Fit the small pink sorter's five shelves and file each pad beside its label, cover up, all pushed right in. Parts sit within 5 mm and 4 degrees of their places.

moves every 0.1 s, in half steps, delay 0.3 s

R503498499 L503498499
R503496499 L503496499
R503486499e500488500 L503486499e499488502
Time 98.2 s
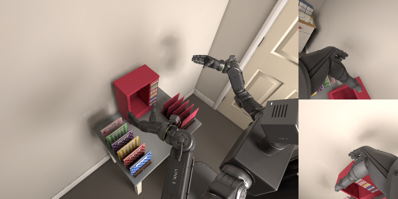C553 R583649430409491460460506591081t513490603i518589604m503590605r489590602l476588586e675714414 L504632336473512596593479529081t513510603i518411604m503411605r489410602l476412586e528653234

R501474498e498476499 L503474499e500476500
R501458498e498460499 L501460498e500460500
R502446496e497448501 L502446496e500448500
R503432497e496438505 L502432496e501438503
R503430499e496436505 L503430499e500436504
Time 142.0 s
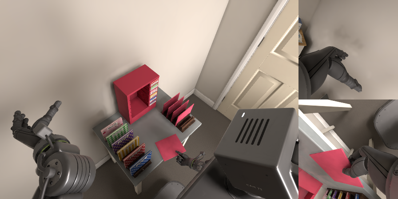C553 R563770342424500565500600500002t512530605i520544606m505545605r492534556l482533550e643692309 L441585303481512597595479521081t513510603i518411604m503411605r489410602l476412586e457606200

Rt503520492i497488495m499492496r500500498l501501498
Rr500500498l501499498
hold
hold
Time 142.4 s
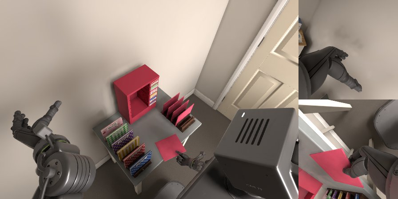C553 R563770342424500565500600500000t513531604i519542606m505543604r492534553l482533548e643692309 L441585303481512597595479521081t513510603i518411604m503411605r489410602l476412586e457606200

hold
Rt503520492
hold
hold
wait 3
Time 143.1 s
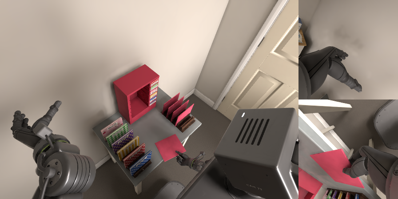C553 R563770342424500565500600500000t512531604i517542605m503542605r492533551l483532546e643692309 L441585303481512597595479521081t513510603i518411604m503411605r489410602l476412586e457606200

R500488500
R501476498
R508462492
R514454488
R509448495500498500500
R498446510499494502500
R480446533500490500500
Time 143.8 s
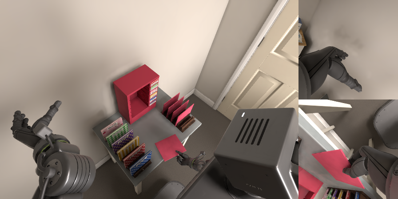C553 R563767342424500565500600500000t512530604i517542605m503542604r492533551l483532546e645690309 L441585303481512597595479521081t513510603i518411604m503411605r489410602l476412586e457606200

R462446556500484500500
R446448579500480500500
R432448595500478500500
R422450611500476500500
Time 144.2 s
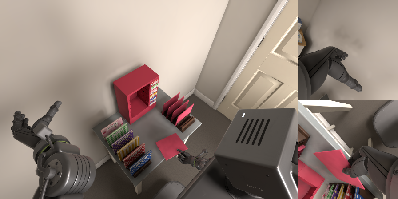C553 R563759342422500563500600500000t512530604i517542605m503541604r492533551l483532546e650687312 L442585303481512597595479521081t513510603i518411604m503411605r489410602l476412586e457606200

R414452618500474500500
R412456624500474500500
R412460624500474500500
R417462617500476500500
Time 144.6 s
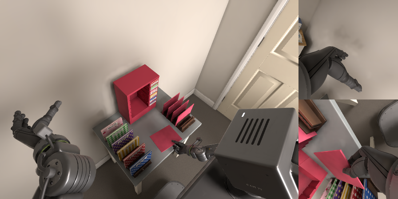C553 R553752355416501554501600500000t512530604i517542605m503541604r492533551l483532546e648685327 L441585303481512597595479521081t513510603i518411604m503411605r489410602l476412586e457606200

R425466608501478498500
R438472593499482497500
R450478574499486497500
R469486550
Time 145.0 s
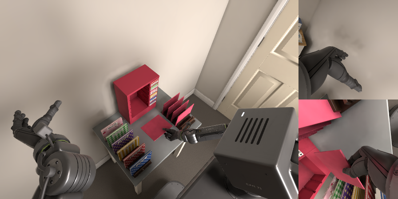C553 R538746374409501542501600500000t512530604i517542605m503541604r492533551l483532546e638681346 L441585303481512597595479522081t513510603i518411604m503411605r489410602l476412586e457606200

R483490525500496500500
hold
hold
hold
